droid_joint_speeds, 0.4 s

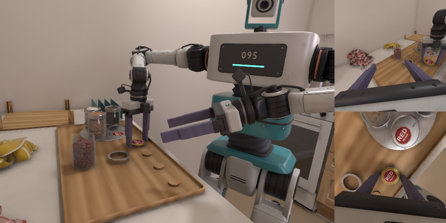R joints 68 90 -87 135 -103 77 -45, 284 -349 24, 0 0 -100, -100 -3 0, 81. L joints 88 38 -109 128 0 -31 86, 436 -80 175, 47 -81 -34, -86 -50 0, 104. Torso joints 385. Base. Camera 854 227 348, -77 -59 -24, -62 79 6

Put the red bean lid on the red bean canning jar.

[0.02, 0.01, 0.02, 0.01, 0.03, 0.02, 0.00, 0.57, 0.00, 0.00, 0.00, 0.00, 0.00, 0.00, 0.00, 0.19, 0.000, 0.000, 0.000, 0.000]
